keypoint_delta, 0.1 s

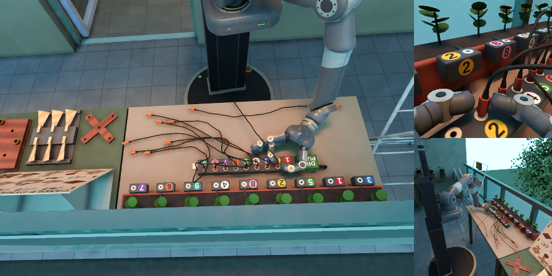R 198 954 318, -64 19 -74, -75 2 66, 16, tips 0 -21 158, 30 104 172, 0 18 161, -30 104 172. Base. Camera 1009, -6 91 41, 100 7 0

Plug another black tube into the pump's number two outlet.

R499491498497503504503502498t500501500i500516488m500500499r500515490 B500500500
